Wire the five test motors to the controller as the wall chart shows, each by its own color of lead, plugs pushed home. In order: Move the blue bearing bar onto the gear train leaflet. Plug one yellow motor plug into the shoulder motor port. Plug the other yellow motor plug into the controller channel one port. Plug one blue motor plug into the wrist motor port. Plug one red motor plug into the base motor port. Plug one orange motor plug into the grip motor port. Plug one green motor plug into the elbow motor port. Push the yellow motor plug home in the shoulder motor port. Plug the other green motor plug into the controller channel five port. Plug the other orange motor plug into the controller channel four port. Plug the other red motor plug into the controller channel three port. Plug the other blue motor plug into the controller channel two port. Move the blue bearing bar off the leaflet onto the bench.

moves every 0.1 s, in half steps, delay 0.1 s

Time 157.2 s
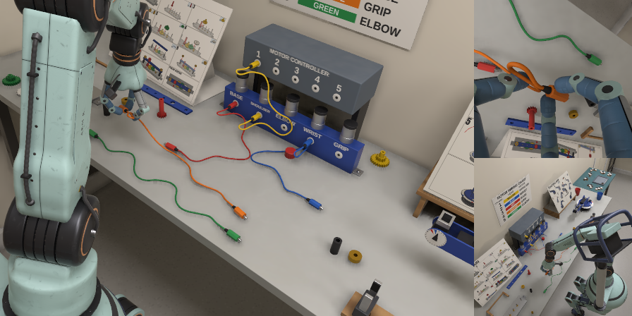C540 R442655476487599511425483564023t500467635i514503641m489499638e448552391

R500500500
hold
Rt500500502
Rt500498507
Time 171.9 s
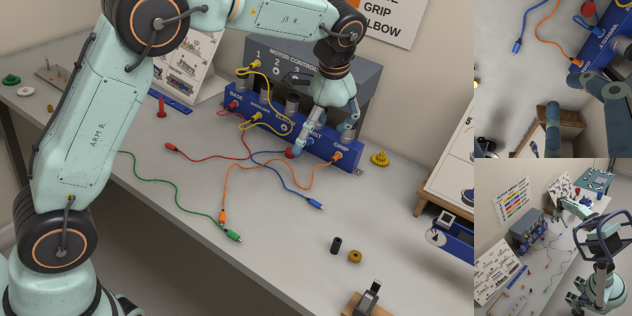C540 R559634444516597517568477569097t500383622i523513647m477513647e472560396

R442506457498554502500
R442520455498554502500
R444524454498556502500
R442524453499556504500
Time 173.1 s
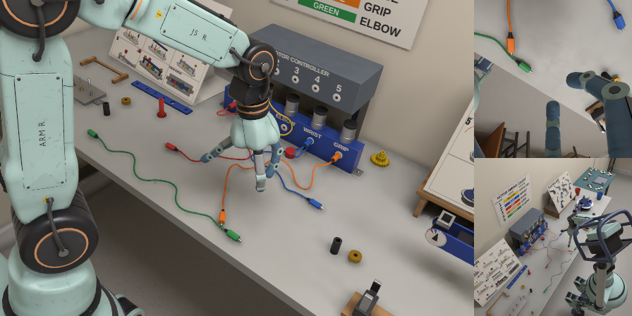C540 R520650412516598492588482455098t500383622i523513647m477513647e441549382

R455580463500526502500
R466574472500514502500
R476558483500508502500
R485538490500504500500
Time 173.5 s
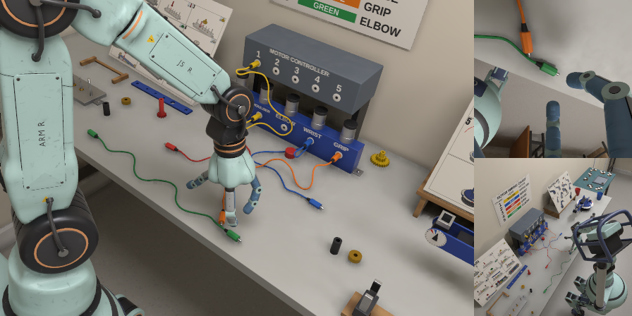C540 R511666404513599490579483440097t500383622i523513647m477513647e441549381

hold
hold
hold
R500500500
R498510502500502500500
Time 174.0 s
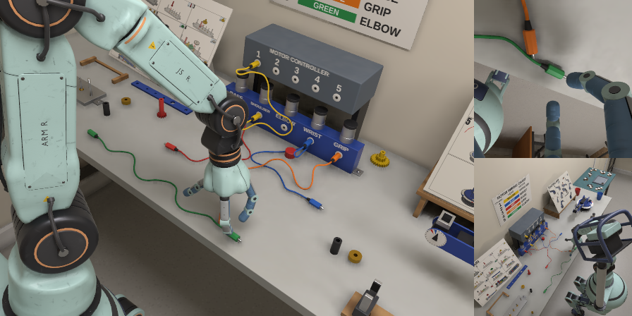C540 R510670403513599489578483440097t500383622i523513647m477513647e442550382

R497524506500504500500
R495532507502504500500
R495532507502504500500
R497528504
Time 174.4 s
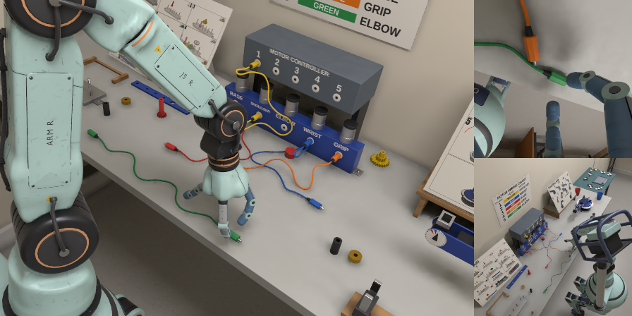C540 R509674404513599489576483438097t500383622i523513647m477513647e445550384

R498526502
R498520502
hold
hold
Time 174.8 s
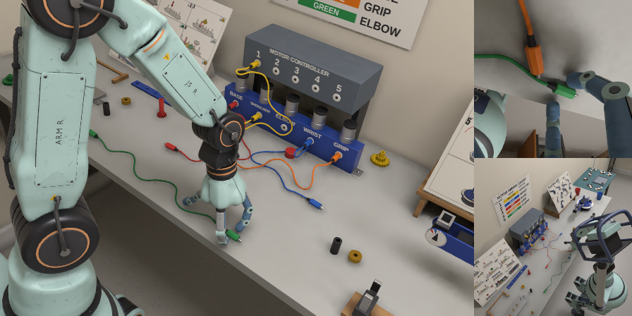C540 R509680405513599489576483437097t500383622i523513647m477513647e450551386

hold
Ri493496501m507496501
hold
Ri492495501m507496501
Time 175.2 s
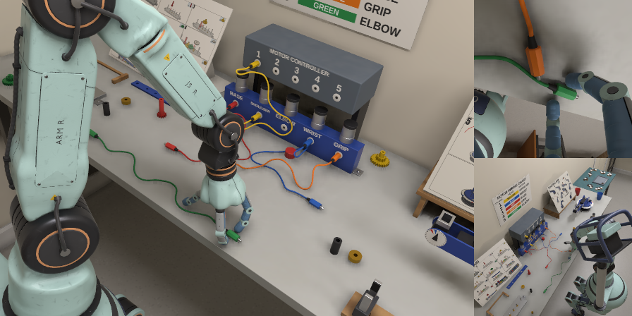C540 R508680405513599490576483437093t500383622i520512648m480512648e450551386

Ri491494499m509495499
Ri491494499m508495499
Ri490494498m507496499
Ri488493496m511495497
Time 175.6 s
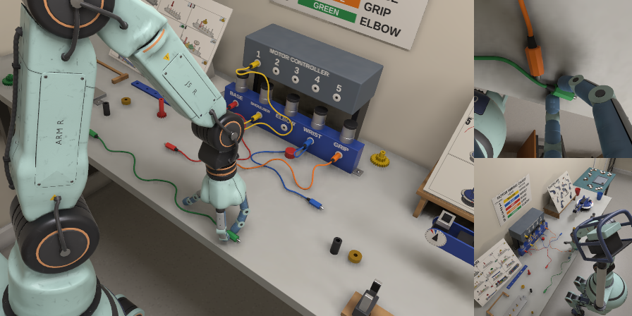C540 R509680405513599490576483437083t500383622i513507649m486507648e449551386

Ri485492493m514495495
Ri484492492m516495493
Ri485495492m519496491
Ri484497492m520498491
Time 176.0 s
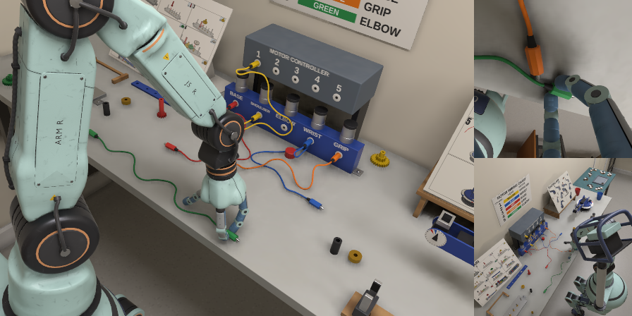C540 R509679405513599490576483437080t500383622i512504649m487504649e449551386

Ri484500493m521500491
R498500500t500520516i487496484m513496484
R498484502t500547525i487496484m512495484
R497464504t500543520
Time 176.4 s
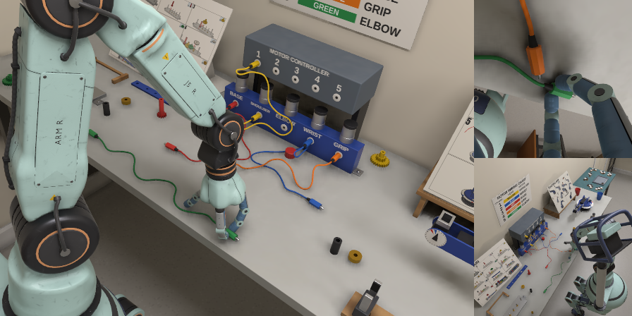C540 R508679405513599489576483437071t500394633i514503645m489503644e449551386

R491446507t500534508
R489436507t500525502
R491436507t500521500
R493442507t500515500i487498492m511500494
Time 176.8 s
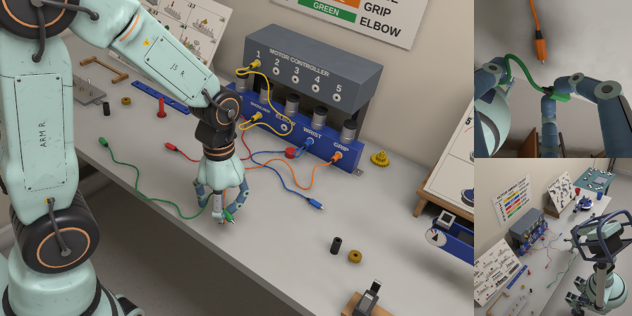C540 R506667407513599490576483437040t500441647i513502640m488500639e440549381

R495450507t500511500
R495460505t500512495
R497472504t500512492i488498493
R496482502t500512489m511500494
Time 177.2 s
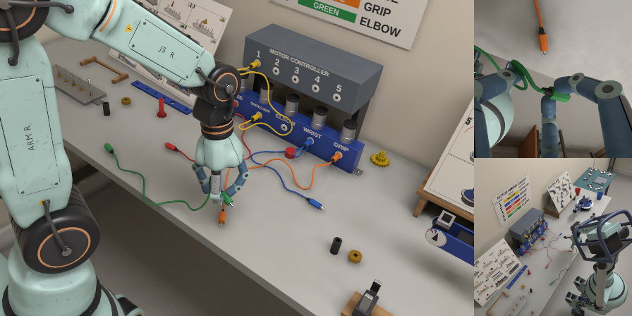C540 R505656408513599490576484437029t500457644i513502640m488501638e433549376

Rt500513490
R500498500
Rm510501495
Rt500503499
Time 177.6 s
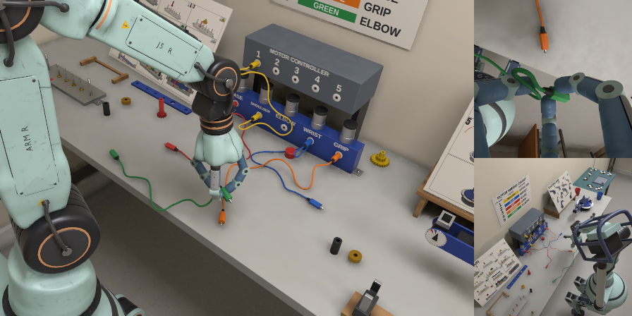C540 R505655408513599490576484437020t500471633i514503640m488500638e432549375

Rt500501503
Rt500499506
Rt500499504i488498493
hold
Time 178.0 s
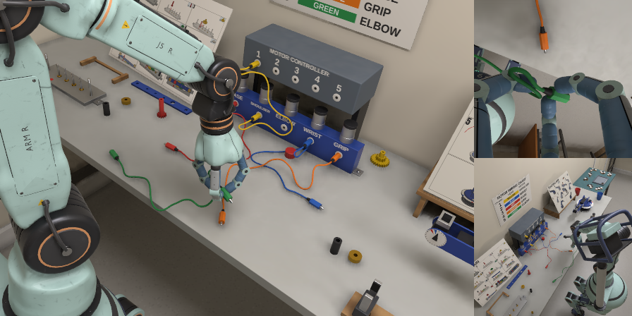C540 R505655408513599490576484437020t500471638i513503640m488501638e432549375

Rt500500501
hold
hold
hold
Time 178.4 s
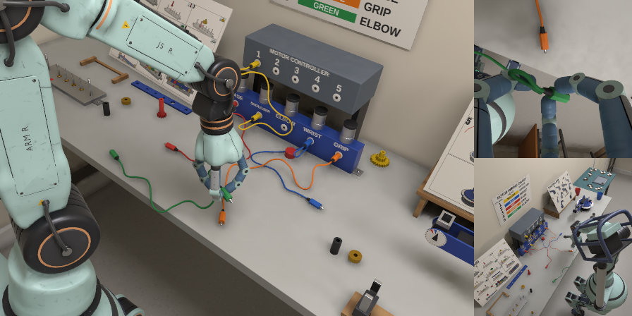C540 R505655408513599490576484437021t500470639i513503640m488501638e432549375

hold
hold
hold
R504490514496492497500
